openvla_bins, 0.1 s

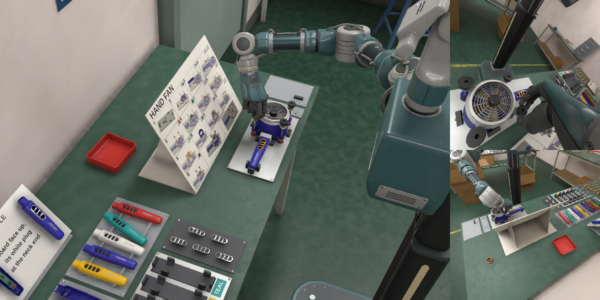R 98 -121 1666, -5 69 72, 32 70 -65, 18, tips 15 30 124, 24 64 126, 7 63 125, -10 40 62, -21 40 56. Base. Camera 1963, 5 -69 -72

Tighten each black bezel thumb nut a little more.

128 128 128 126 150 153 9 129 129 127 128 128 128 127 127 128 128 128 127 128 128 128 128 128 128
